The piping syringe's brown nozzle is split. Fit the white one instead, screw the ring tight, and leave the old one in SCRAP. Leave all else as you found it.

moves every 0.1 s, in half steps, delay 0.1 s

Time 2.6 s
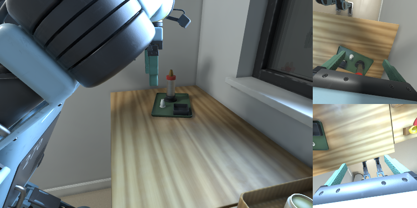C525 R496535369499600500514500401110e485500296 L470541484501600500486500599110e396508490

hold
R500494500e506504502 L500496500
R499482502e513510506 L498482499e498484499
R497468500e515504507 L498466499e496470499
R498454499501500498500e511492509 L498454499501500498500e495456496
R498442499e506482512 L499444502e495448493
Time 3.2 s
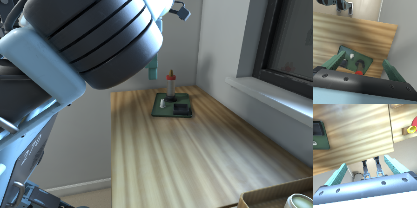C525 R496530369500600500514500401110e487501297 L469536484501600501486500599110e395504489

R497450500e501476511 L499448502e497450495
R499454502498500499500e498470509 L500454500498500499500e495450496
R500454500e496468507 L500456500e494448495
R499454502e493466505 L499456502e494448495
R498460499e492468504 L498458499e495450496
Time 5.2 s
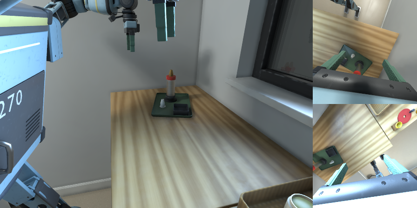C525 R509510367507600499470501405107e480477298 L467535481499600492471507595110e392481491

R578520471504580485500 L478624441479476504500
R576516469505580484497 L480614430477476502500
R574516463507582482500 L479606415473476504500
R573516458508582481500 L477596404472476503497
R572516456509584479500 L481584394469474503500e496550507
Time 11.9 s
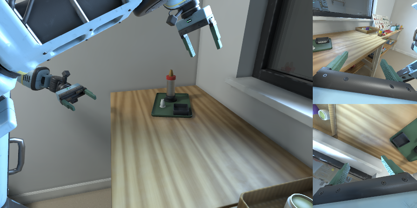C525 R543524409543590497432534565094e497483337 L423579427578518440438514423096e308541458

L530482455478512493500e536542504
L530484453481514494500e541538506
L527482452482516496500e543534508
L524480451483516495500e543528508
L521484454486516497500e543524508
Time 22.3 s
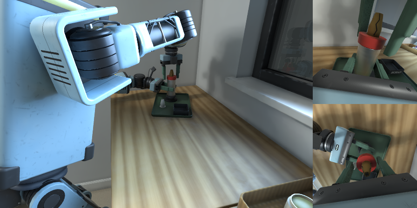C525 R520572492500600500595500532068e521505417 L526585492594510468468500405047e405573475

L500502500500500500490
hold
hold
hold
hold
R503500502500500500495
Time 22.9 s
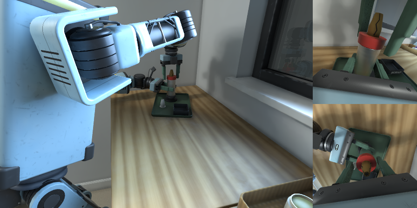C525 R520572492500600500595500532068e521505417 L526585492594510468468500405047e405573475

R507500504500500500472
hold
R502500501
hold
R502500501500496500500
R502500501500480500500
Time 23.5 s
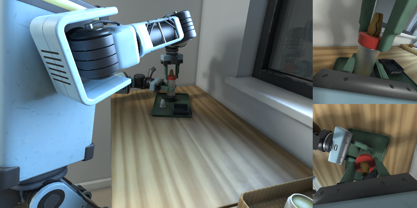C525 R521572493500600499595500532052e520506417 L526585492594510468468500405047e405573475

R502500501500458500500
R500500500500434500500
R500500500500416500500
R500500500500400500500
R502500501500388500500
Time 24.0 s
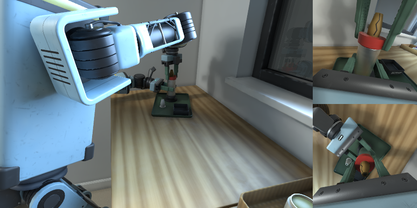C525 R521572493500600500571500570052e521507417 L526585492594510468468500405047e405573475

R502500501498382499500
R502500501498380499500
R502500501498380499500
R502500501498380499500
R502500501498380499500
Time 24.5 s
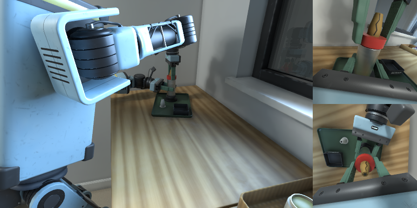C525 R521572493500600500471500596052e521509416 L526585492594510468468499405047e405573475

R502500501498380499500
R502500501499380497500e499498502
R502500501499380497500
R502500501499380497500
R502500501499380497500
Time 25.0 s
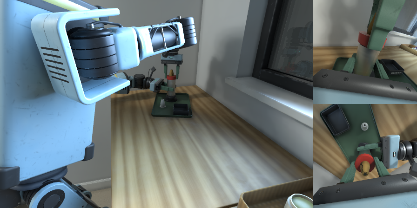C525 R521572492499600500401499516052e522510416 L526585492594509468468500405047e405573475

R502500501499380497500
R501500503499380497500
R501500503499380497500
R501500503501382498500
R501500503501380498500
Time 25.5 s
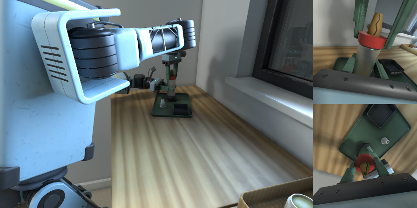C525 R521572492499600499442499419052e522511416 L526585492594510468468500405047e405573475

R499500502501380498500
R499500502500380500500
R499500502500380500500
R499500502500382500500
R500500500500386500500
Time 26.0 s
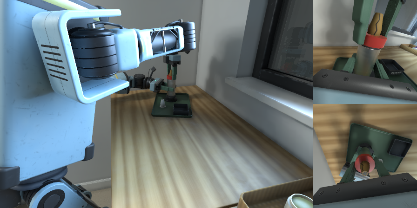C525 R521572492500600500547500412052e522513416 L526585492594510468468500405047e405573475

R500500500500398500500
R500500500498414499500
R500500500498434499500
R500500500498452499511
R500500500498474499500
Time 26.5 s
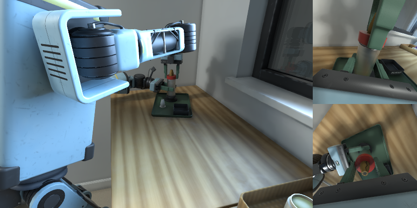C525 R521571493500600500598500479052e522513416 L526585492594510468468500405047e405573475

hold
R502500501500500500500
R502500501500506500500
R500500500500534500500
R500500500500568500500e500492500
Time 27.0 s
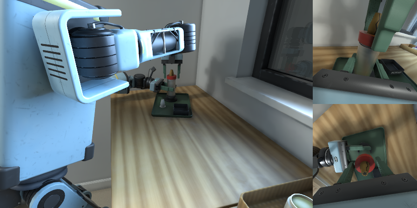C525 R521571493500600500599500489063e522513416 L526585492594510468468500405047e405573475

R500500500502594501500
R499500502502608501500
R500500500500612500500
R500500500500614500500
R500500500502616501500
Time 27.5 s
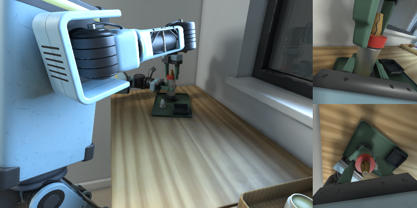C525 R521571493500600500557500418063e522512416 L526585492594510468468500405047e405573475

R500500500502616501500
R500500500502614501500
R500500500500614500500e497490501
R500500500500616500500
R500500500501616498500
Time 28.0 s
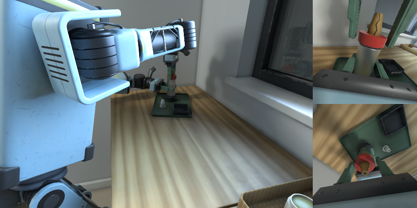C525 R521571493500600500456499410063e522511416 L526585492594510468468500405047e405573475

R500502500501614498500
R502500501502614501500
R502500501502614501500
R501500498502614501500
R500500500502614501500
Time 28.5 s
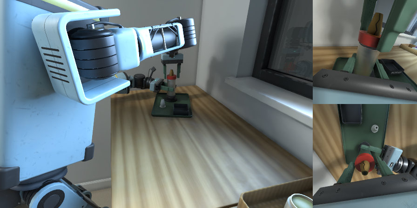C525 R521571493500600500400500497063e522510416 L526585492594510468468500405047e405573475

R500500500500616500500
R500500500500616500500e495490504
R500500500500614500500
R500500500502614501500
R500502500500616500500
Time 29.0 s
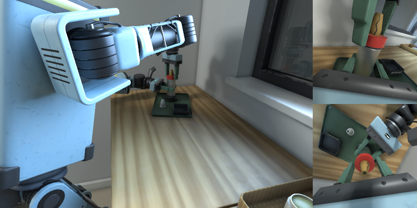C525 R521571493500600500449500586063e521508416 L526585492594510468468500405047e405573475

R502500501500616500500
R500500500500614500500
R500500500501612498500
R500500500501608498500e497486498
R500500500502596501500
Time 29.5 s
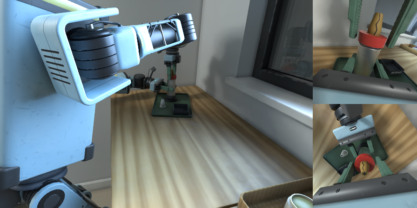C525 R521571493500600500551500586063e521507417 L526585492594510468468500405047e405573475

R500500500502580501500
R500500500500562500500
R502500501500544500477
R502500501500524500500
R500500500
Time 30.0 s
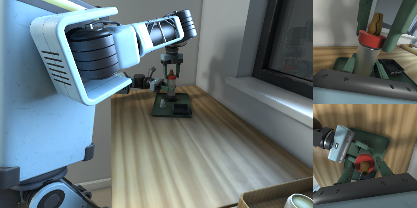C525 R521571493500600500594500535061e520505417 L526585492594510468468500405047e405573475

hold
hold
hold
R502500501500466500500
R502500501500430500500
R502500501500406500500
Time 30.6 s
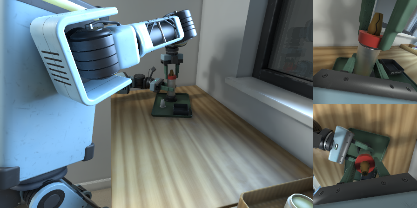C525 R521571493500600500594500535052e520505417 L526585492594510468468500405047e405573475

R500500500498392499500
R500500500498386499500
R502500501498386499500
R502500501498386499500
R502500501498384499500
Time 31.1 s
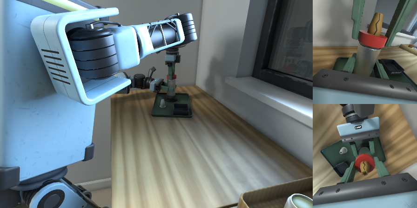C525 R521571493500600500517500599052e521507416 L526585492594510468468500405047e405573475

R502500501498384499500
R502500501498386499500
R502500501499386497500
R502500501499384497500
R502500501499384497500
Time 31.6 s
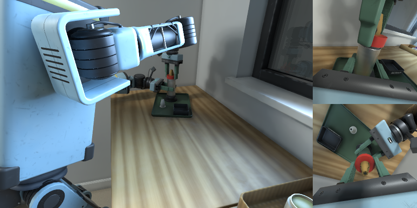C525 R521571493499600500422499562052e522510416 L526585492594509468468499405047e405573475

R502500501499386497500
R502500501499386497500e497496501
R502500501499386497500
R501500503500384496500
R501500503500384496500 L500502500501500503500
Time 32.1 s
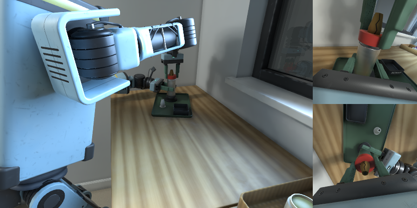C525 R521571492498600500404498472052e522510416 L526585492594509468468500405047e405573475

R501500503502384497500
R501500503501384498500
R501500503501384498500
R499500502501384498500
R499500502501386498500
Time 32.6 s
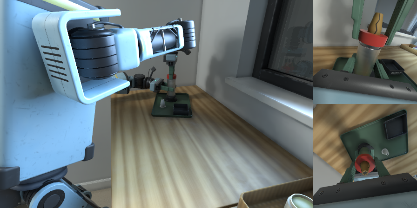C525 R521571492499600499490499400052e522512416 L526585492594510468468500405047e405573475

R499500502501388498500
R499500502500388500500
R499500502500392500500
R499500502500404500500
R500500500500418500500
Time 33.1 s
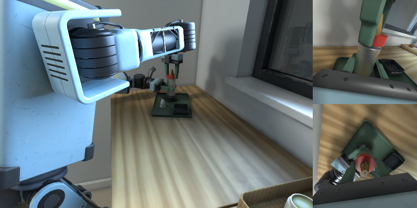C525 R521571493500600499581499441052e522513416 L526585492594510468468500405047e405573475

R500500500500438500500
R500500500500456500510
R500500500500476500500
hold
hold
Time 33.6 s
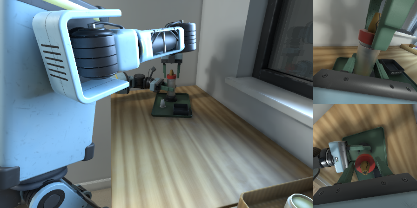C525 R521571493500600500599500489062e522513416 L526585492594510468468500405047e405573475

R500500500500506500500
R500500500500534500500
R500500500500568500500
R502500501500594500500e497492501
R500500500502608501500
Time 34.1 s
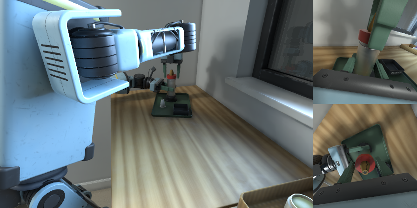C525 R521571493500600500594500465062e522513416 L526585492594510468468500405047e405573475

R500500500502612501500
R500500500500614500500
R500498500500616500500
R500498500502614501500
R500500500502614501500
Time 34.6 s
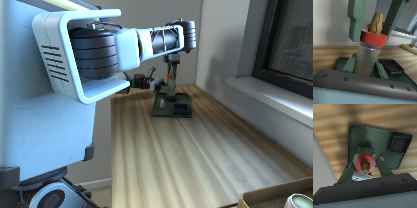C525 R521571493500600499517499401062e522512416 L526585492594510468468500405047e405573475

R500502500502616501500
R500500500500616500500e497490501
R500500500500614500500
R499500502501614498500
R500502500501616498500
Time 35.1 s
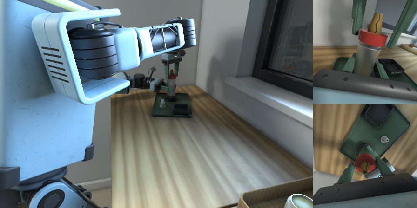C525 R521571493500600500422500438062e522510416 L526585492594510468468500405047e405573475

R500500500502614501500
R501500498502616501500
R501500498502616501500
R500498500500614500500
R502500501500614500500
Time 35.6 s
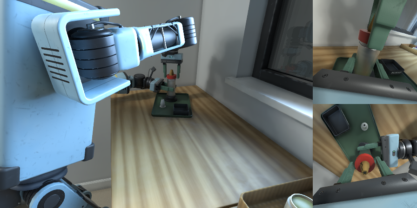C525 R521571492500600500408500540062e522509416 L526585492594510468468500405047e405573475

R499500502501614498500e496488502
R500500500503616499500
R500500500502616501500
R503500499502616501500
R500500500500614500500
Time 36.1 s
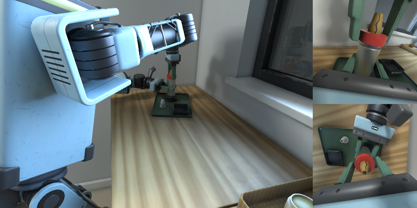C525 R521571493500600500480500598062e522507416 L526585492594510468468500405047e405574475

R500500500500612500500
R500500500502608501500
R500500500502596501500
R500500500500580500500
R500500500500560500500
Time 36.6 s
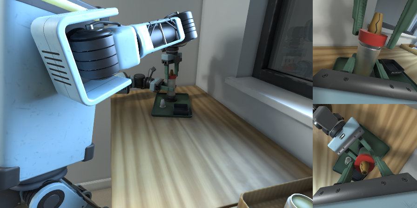C525 R521571493500600500579500561062e521506416 L526585492594510468468500405047e405574475

R500500500500544500477e495490501
R500500500500524500500
hold
hold
hold
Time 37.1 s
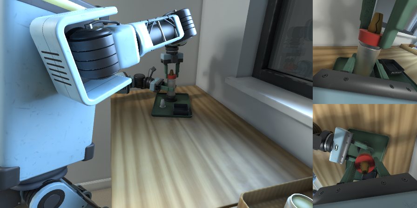C525 R521571493500600500595500531052e520504417 L526585492594510468468500405047e405573475

hold
R500500500500466500500
R500500500500430500500
R500500500500404500500
R502500501499392502500
R502500501497388501500
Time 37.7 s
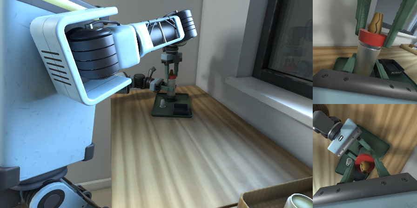C525 R521571493500600500573500569052e521505416 L526585492594510468468500405047e405573475

R500500500498386499500
R500500500498386499500
R500500500498384499500
R500500500498384499500
R500500500497386498500
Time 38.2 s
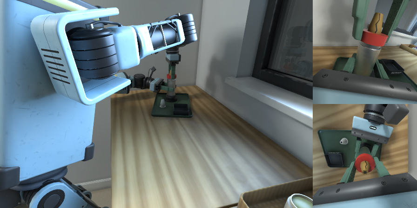C525 R521570493500600501475499597052e522508416 L526585492594510468468499405047e405573475

R500500500497386498500
R502500501498384496500
R503500499499384497500
R503500499499386497500
R502500501499384497500
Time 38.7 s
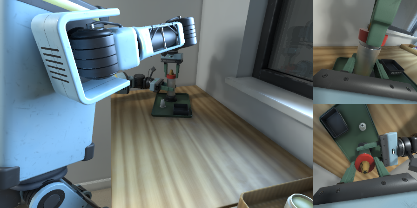C525 R521570493499600500403499525052e522510416 L526585492594510468468500405047e405573475

R502500501499386497500
R502500501499384497500
R502500501499384497500
R502500501501384498500
R502500501501386498500
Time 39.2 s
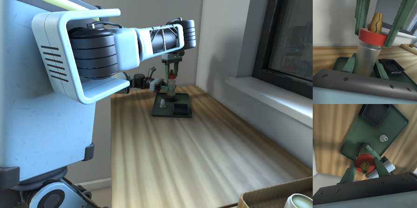C525 R521570492499600499432499426052e522511416 L526585492594510468468500405047e405573475

R501500503501386498500e501496498
R499500502501384498500
R499500502500384500500
R502500501500386500500
R500500500500388500500
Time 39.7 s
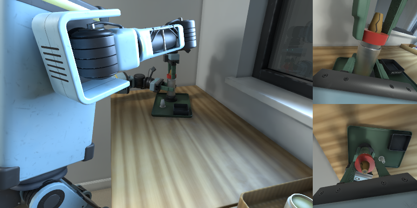C525 R521570492500600500532500405052e522511416 L526585492594510468468500405047e405573475

R500500500500392500500
R500500500498404499500
R500500500498420499500
R500500500498438499500
R500500500498456499511
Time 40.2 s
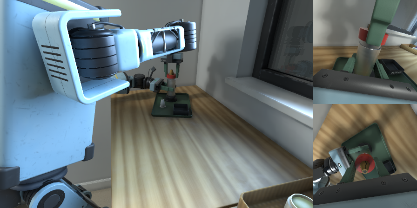C525 R521570493500600500593500462052e523512416 L526585492594510468468500405047e405573475

R500500500498476499500
hold
hold
R500500500500506500500
R500500500500534500500
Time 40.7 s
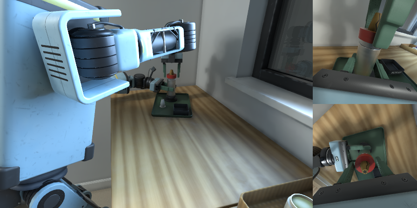C525 R521570493500600500599500489063e522513416 L526585492594510468468500405047e405573475

R500500500502566501500
R500500500502592501500
R502500501500608500500
R502500501500612500500e496490502
R500500500502614501500
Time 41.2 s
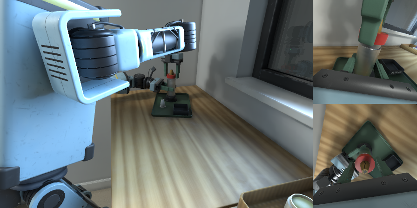C525 R521570492500600500580500440063e522512416 L526585492594510468468500405047e405573475

R500500500503612499500
R500500500500608500500
R500500500500596500500
R500500500500580500500
R500500500500560500500
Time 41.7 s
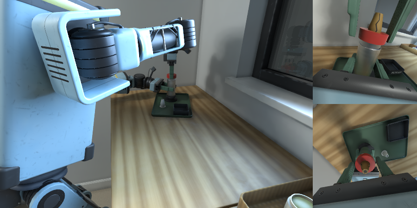C525 R521570493500600500482500402063e522511416 L526585492594510468468500405047e405573475

R500500500500542500477
R500502500500524500500
hold
hold
R502500501502494501500
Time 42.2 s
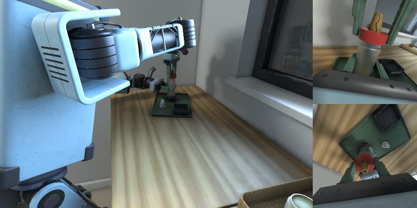C525 R521570493500600499450499414053e522511416 L526585492594510468468500405047e405573475

R502500501500466500500
R502500501500434500500
R500500500501408498500
R502498501500392500500
R502498501500386500500
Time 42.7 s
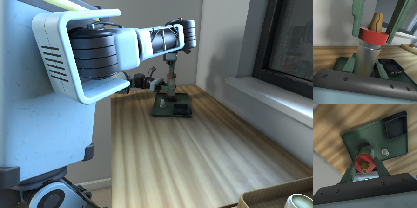C525 R521570492500600500491500400053e522511416 L526585492594510468468500405047e405573475

R502498501500388500500
R500498500498390499500
R501498503498392499500
R500498500498404499500
R500498500501420498500
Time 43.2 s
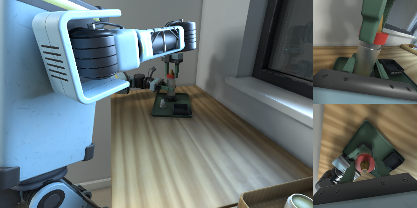C525 R521570493499600500581500442053e522512416 L526585492594510468468499405047e405573475

R500500500500440500500
R502500501500456500500
R499496502500476500500
R500490500
hold
